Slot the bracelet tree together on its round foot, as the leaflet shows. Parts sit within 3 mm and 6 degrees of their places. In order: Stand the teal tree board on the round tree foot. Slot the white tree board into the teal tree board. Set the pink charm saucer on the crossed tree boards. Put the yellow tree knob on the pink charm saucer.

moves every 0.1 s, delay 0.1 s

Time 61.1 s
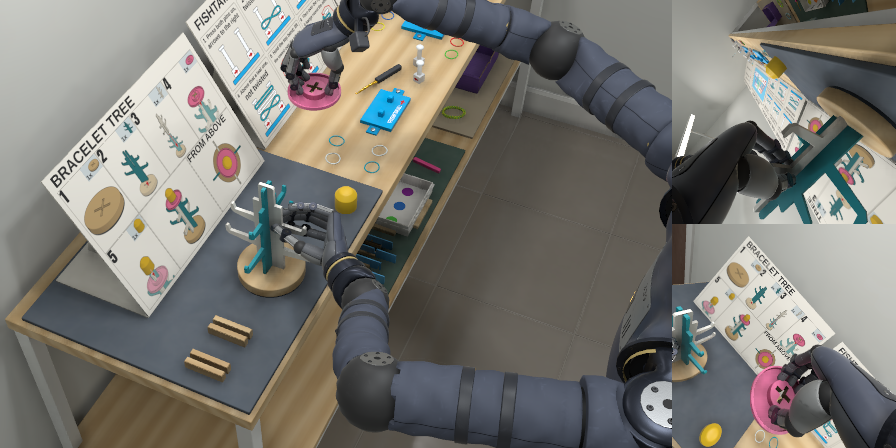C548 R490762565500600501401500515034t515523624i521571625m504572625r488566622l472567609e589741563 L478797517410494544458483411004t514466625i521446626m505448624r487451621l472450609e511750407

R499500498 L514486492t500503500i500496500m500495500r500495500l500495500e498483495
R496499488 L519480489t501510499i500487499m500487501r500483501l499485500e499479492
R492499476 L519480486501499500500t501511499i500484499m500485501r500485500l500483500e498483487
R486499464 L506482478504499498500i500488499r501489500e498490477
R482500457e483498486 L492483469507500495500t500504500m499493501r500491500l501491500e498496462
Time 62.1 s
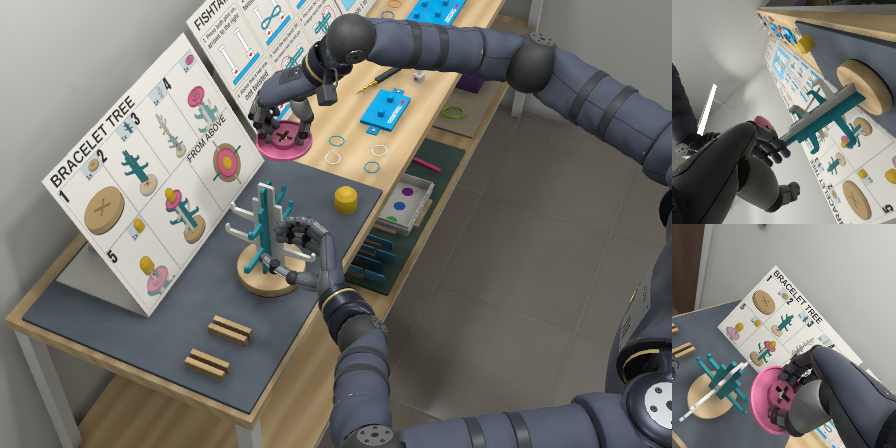C548 R477762533499600500401499516034t516523624i520571625m504572625r488566622l472567609e577738552 L475780490409498542458506410034t515478625i521429625m504429625r487428621l472426609e511744378

R487510467 L460494475511500493500
R489513475 L463494483509500495500e503508490
R493515483 L472497490507500496500
R497509492t502530490i500481494 L485498496
R500502498 L496500499501499499500
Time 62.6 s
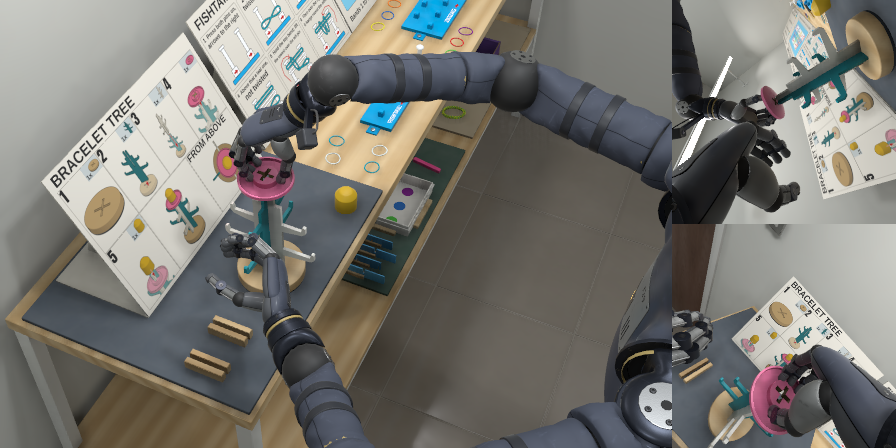C548 R471768518499600500401499517034t516523624i520571625m504572625r488566622l472567609e569740542 L456777479409500542459525412034t515478625i521429625m504429625r487428621l472426609e514749367

Rt502532489i500480494
Ri499480494
R500500500t503533489m501489497
R500501500t503529491i499481495m501490497
R501502500t503527492i499483495m501491497
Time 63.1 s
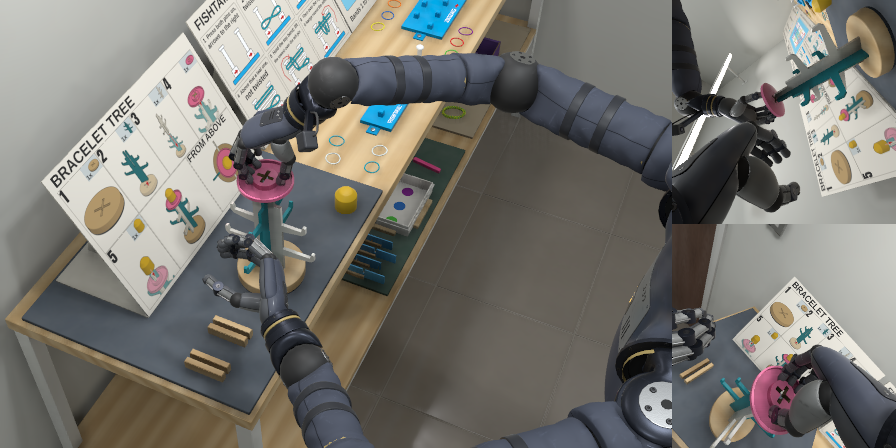C548 R471769518499600500401499517034t515523624i521571625m504572625r488566622l472567609e569740542 L456777479409500542460525412034t515478625i521429625m504429625r487428621l472426609e514750367

R501504500t503526492
R500505500t503525493i499483496
R500505500
R500505500
hold
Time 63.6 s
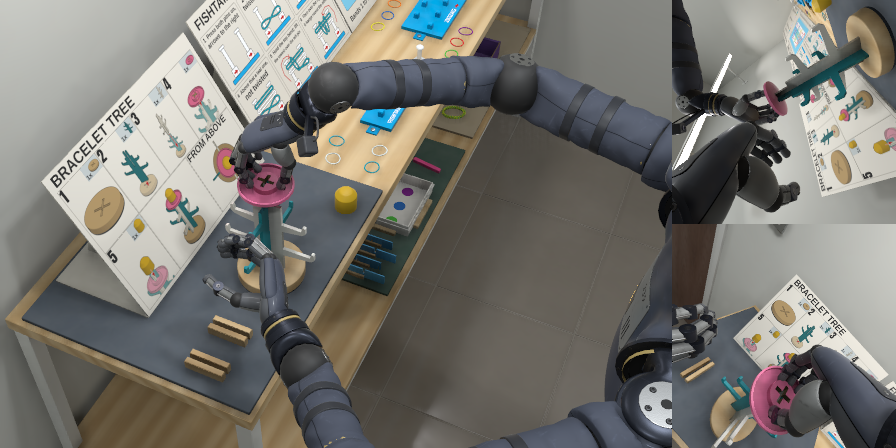C548 R471771518499600500401499517035t515522624i521571626m505572625r488566622l472567609e569742543 L456777479409500542460525412034t515478625i521429625m504429625r487428621l472426609e514750368

hold
Rt503527492i499483495m500491498
hold
R501502500t503528491i499482495
R500509500
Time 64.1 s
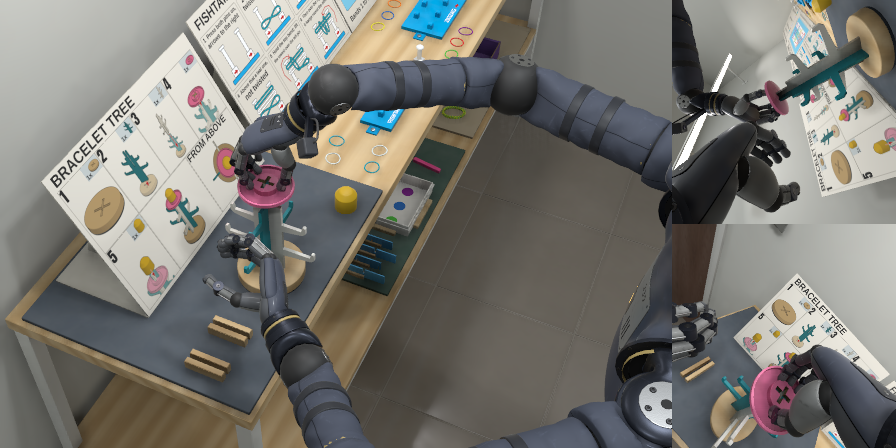C548 R471771518499600500401499517034t515522624i521571625m504572625r488566622l472567609e569742543 L456777479409500542460525412034t515478625i521429625m504429625r487428621l472426609e514750368

R500515500
R500516500
R500515500
R500512500t503526492i499483495m501491497
R500507500t503523494i499485496m501492497e500499501
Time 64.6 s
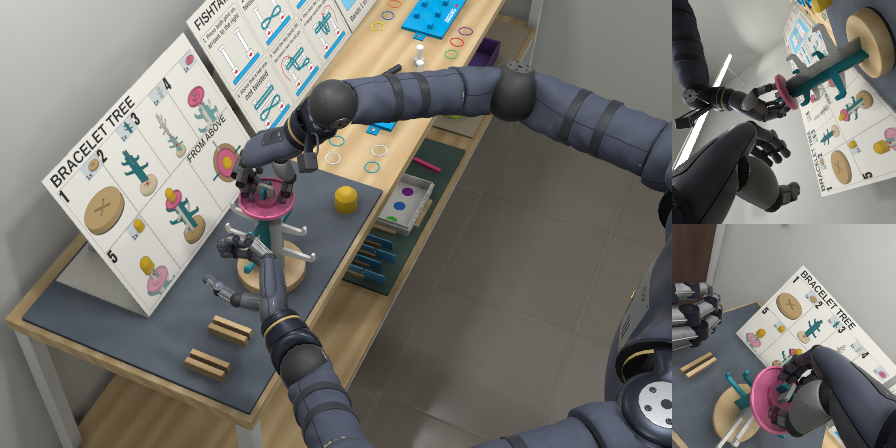C548 R471779518499600500401499517034t515523624i521571626m504572625r488566622l472567609e570746543 L456777479409500542460525412034t515478625i521429625m504429625r487428621l472426609e514750368

R500503500e501498501
Rt503527492i499483495m501491497 L500500500
Rt503530491i499481495m501490497
Rt504535488i499478494m500489497
Rt502522494i500487497m500493498
R500503500t500503500i500498500m500499500
Rt500498500i500501500m501501500r500501500l500501500
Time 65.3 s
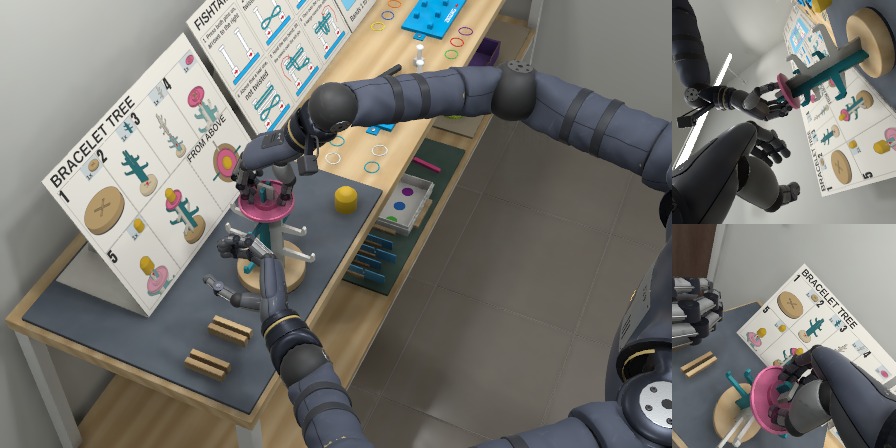C548 R471780518499600500401499517034t515523624i521572626m504573625r488566622l472567609e570746544 L456777479409500542460525412034t515478625i521429625m504429625r487428621l472426609e514750368

Rt500497500i500502500m501502500r500503500l500503500
R500499500t500496500i500503500m500503500r500505500l500505500
R500487500t500493500i500506500m500506500r500509500l500509500
R501473501t500489500i500511500m500511500r500516500l501514500
R503464503t500492500i500508500m500507500r500513500
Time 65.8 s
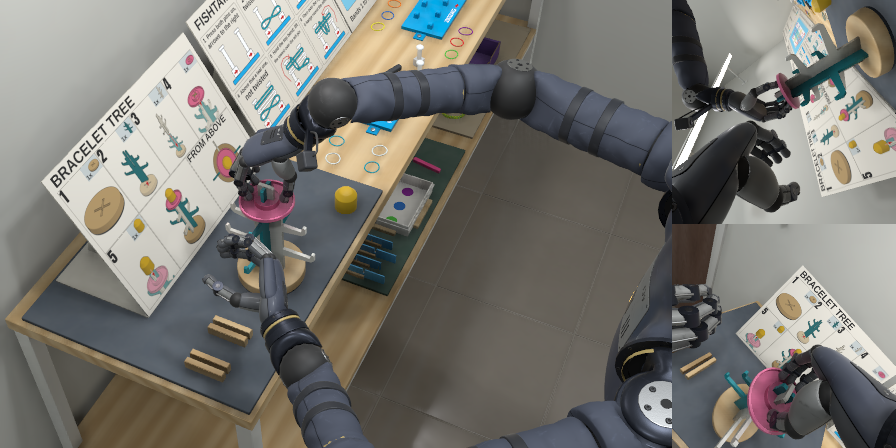C548 R471776518499600500401499517046t515516624i521577626m504578626r488573622l472575609e570745543 L456778479409500542460525412034t515478625i521429625m504429625r487428621l472426609e514750368

R510468510500502500500
R520480524500504500500l500504500
R528493535500505499500e525497529
R531500540500505499500
R532504539500505499500
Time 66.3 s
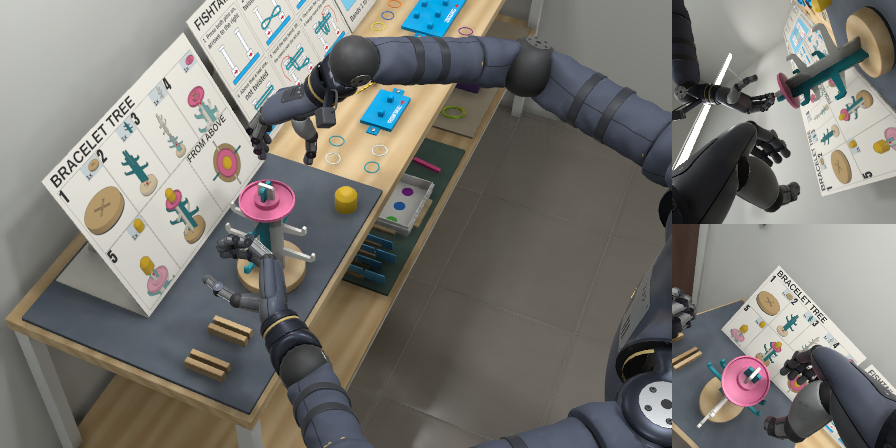C548 R481765530499600501403499523059t515510624i521583626m505584626r488584622l473586609e576739551 L456777479409500542460525412034t515478625i521429625m504429625r487428621l472426609e514750368

R531509537500505499500
R529514535499506500500
R528522533499506499500
R525529530500504499500e529511518
R520536525
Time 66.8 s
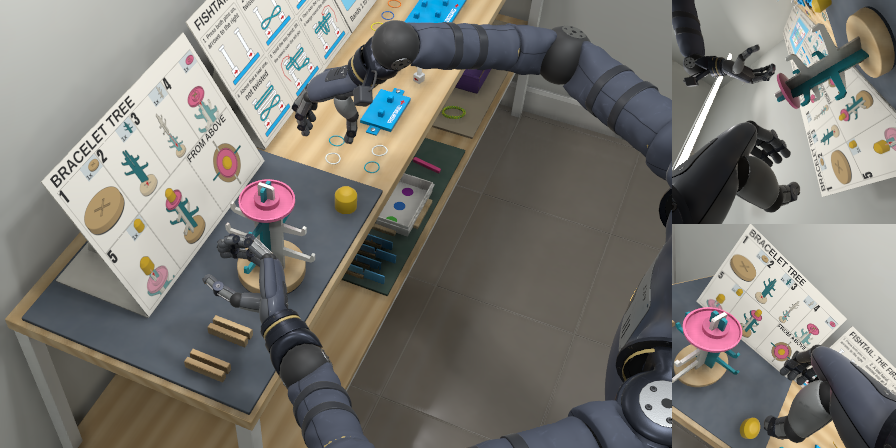C548 R497773549500600500406500533059t515510624i521583626m505584626r488584622l473586609e593745565 L456777479409500542460525412034t515478625i521429625m504429625r487428621l472426609e514750368

R516541520
R512545514
R507548509
R504549504
R502545502e503516499
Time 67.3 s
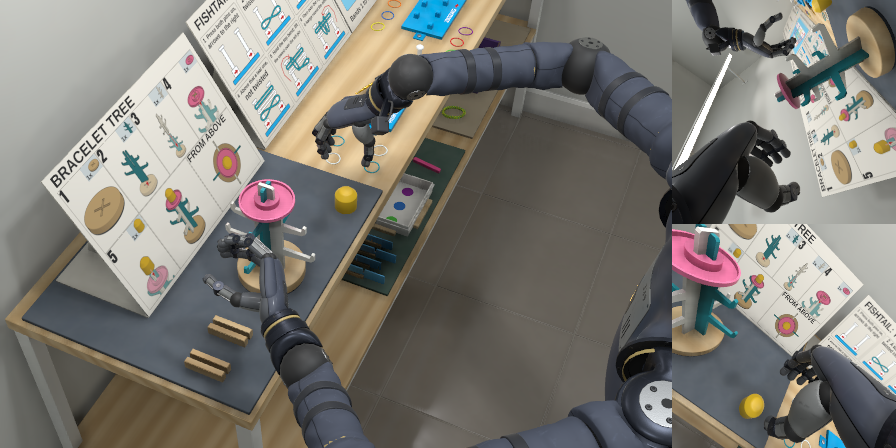C548 R504798558500600500406500533059t515510624i521583626m504584626r488584622l473586609e605755571 L456777479409500542460525412034t515478625i521429625m504429625r487428621l472426609e514750368

R501537500e502511499
R500525500
R500512500
hold
R500500499
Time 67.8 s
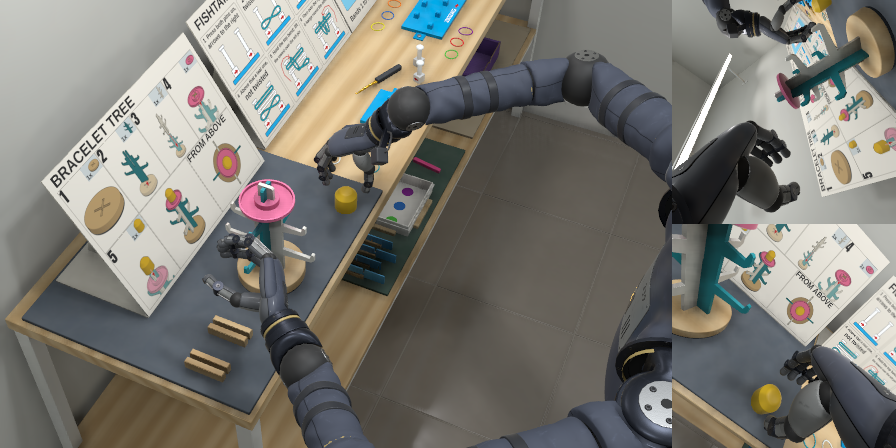C548 R504812559500600500406500533059t515510624i521583626m505584626r488584622l473586609e606761570 L456777479409500542460525412034t515478625i521429625m504429625r487428621l472426609e514750368

hold
hold
R500511500t500503500i500499500m499497500r500498500l500499500
R501522500t500512500i500490500m499489500r500489500l500490500
R501526500t500512500i500489500m500488500r500488500l500489500
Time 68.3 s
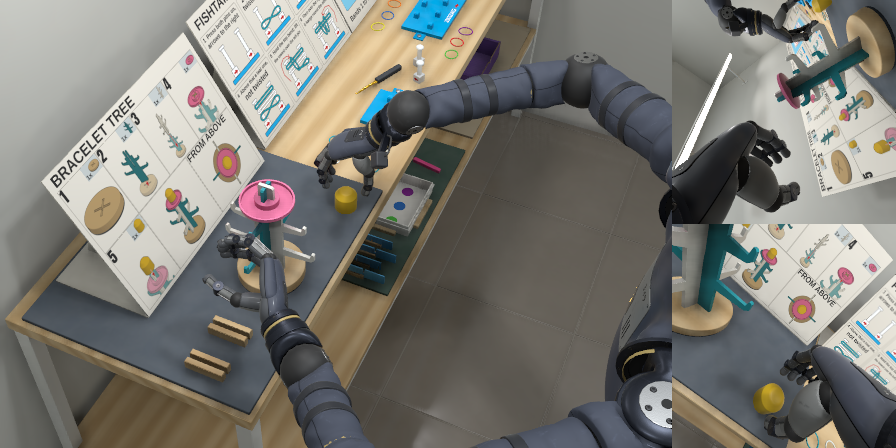C548 R504816558500600500406500533057t515511624i521583626m504582626r488583622l473585610e606762570 L456777479409500542460525412034t515478625i521429625m504429625r487428621l472426609e514750368

R500524501t500511500i500488500m500487500r500488500l500490499
R500515500t500508500m500494500r500494500l500492500
Rt500505499i500495499m500498499r500494500l500494500
Rt502521494i500488496m501495497l500495500
Rt504536487i499480494m501491496
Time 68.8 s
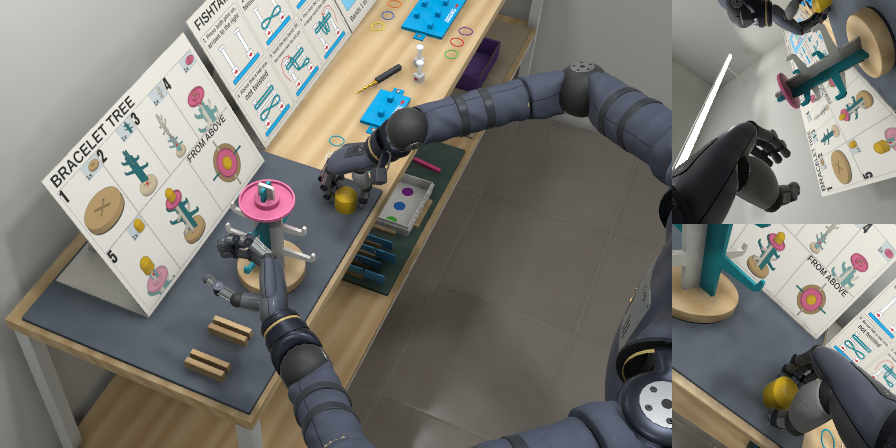C548 R504823558500600500406500533037t514520625i521572626m504572626r488568622l473570609e606766569 L456777479409500542460525412034t515478625i521429625m504429625r487428621l472426609e514750368

Rt505540484i499477493m501489496
Rt505539484i499475493m500487496r500499500l500498500
Rr500498500
Ri499474492
Rm501486496r500499500
hold
R500498501t504535486i499474492m501487496
R500487501t504534487i499475493
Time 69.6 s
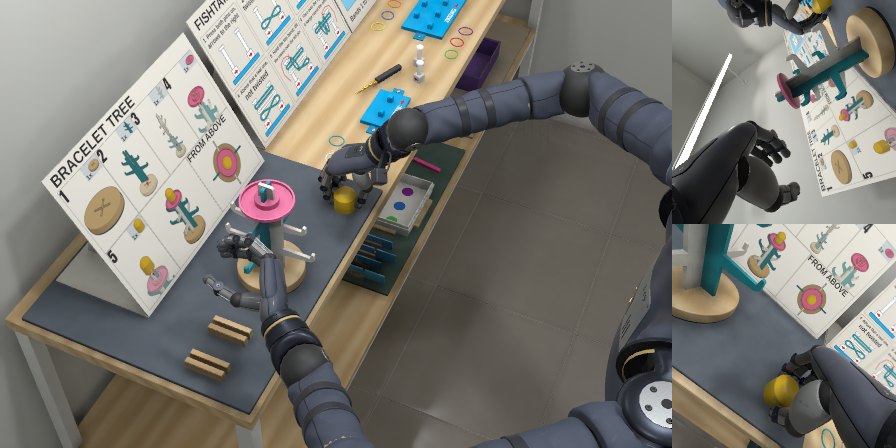C548 R504823558500600500406500533034t515524624i522573626m503572625r488564622l473567609e606766569 L456777479409500542460525412034t515478625i521429625m504429625r487428621l472426609e514750368

R500472500t504532488i498476493
R500459500t504531489m501488496
R500450500t503530490i498477494e499478504
R499447498t503529490m501489497e497475503
R498447497i499478494
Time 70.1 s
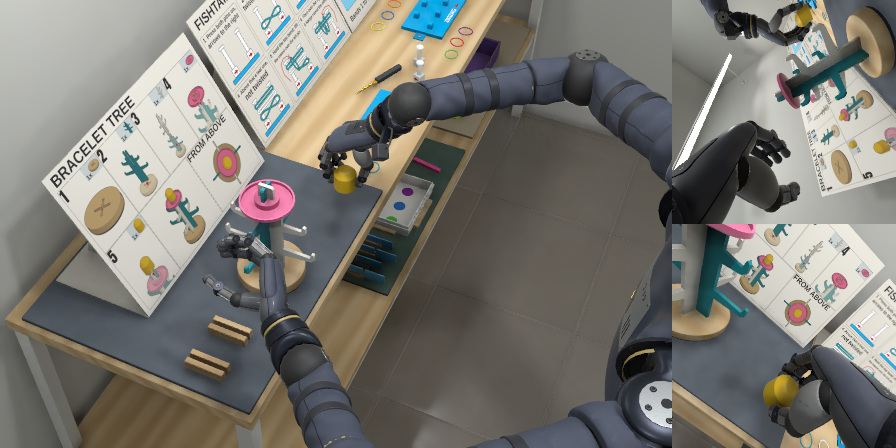C548 R504807559500600500406500533034t515524624i521573626m503571625r488564622l473567609e606759571 L456777479409500542460525412034t515478625i521429625m504429625r487428621l472426609e514750368

R496448494
R492449490t503528491
R486452483
R481457477
R476465471e469480482
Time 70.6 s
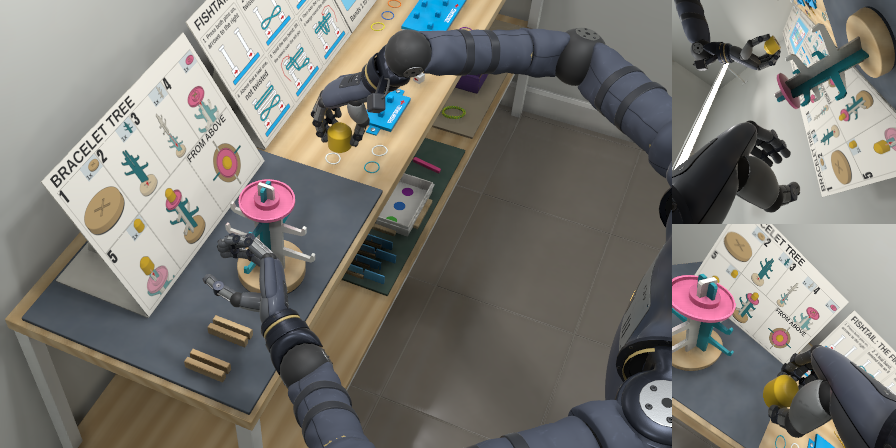C548 R501778554500600500406500533034t515523624i522573626m503571626r488564622l473567609e599748569 L456777479409500542460525412034t515478625i521429625m504429625r487428621l472426609e514750368

R472473466e467481478
R469482462e464486473
R467490460e465490470
R466496459t503529490m502490497
R467500460
